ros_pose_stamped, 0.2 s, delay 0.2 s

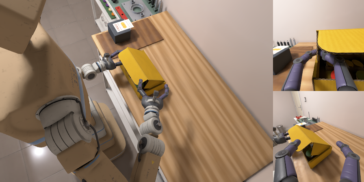R 400 -160 204, 57 77 -28, 79 -61 -8, 103, tips 0 -60 146, 0 60 146. L 405 105 117, 100 5 0, 5 -100 0, 0, tips 0 6 145, 0 -8 146. Base. Camera 99 -448 936, 26 36 -90, 87 -49 6
right_pose: {position: {x: 0.4003, y: -0.1598, z: 0.2035}, orientation: {x: -0.728, y: -0.332, z: -0.524, w: 0.293}}
right_gripper: {position: 0.1034}
right_thumb: {thumb_x: 0.0000, thumb_y: -0.0600, thumb_z: 0.1465}
right_index: {index_x: 0.0000, index_y: 0.0600, index_z: 0.1465}
left_pose: {position: {x: 0.4053, y: 0.1048, z: 0.1168}, orientation: {x: -0.706, y: -0.018, z: -0.708, w: 0.018}}
left_gripper: {position: 0.0000}
left_thumb: {thumb_x: 0.0000, thumb_y: 0.0058, thumb_z: 0.1450}
left_index: {index_x: 0.0000, index_y: -0.0079, index_z: 0.1459}
base: {forward: 0.0000, left: 0.0000, turn_left: 0.000}

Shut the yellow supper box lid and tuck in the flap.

right_pose: {position: {x: 0.4012, y: -0.1118, z: 0.1988}, orientation: {x: -0.731, y: -0.387, z: -0.453, w: 0.333}}
right_gripper: {position: 0.1036}
right_thumb: {thumb_x: 0.0000, thumb_y: -0.0602, thumb_z: 0.1464}
right_index: {index_x: 0.0000, index_y: 0.0600, index_z: 0.1464}
left_pose: {position: {x: 0.4058, y: 0.1040, z: 0.1158}, orientation: {x: -0.707, y: -0.017, z: -0.707, w: 0.018}}
left_thumb: {thumb_x: 0.0000, thumb_y: -0.0057, thumb_z: 0.1392}
left_index: {index_x: 0.0000, index_y: 0.0143, index_z: 0.1342}
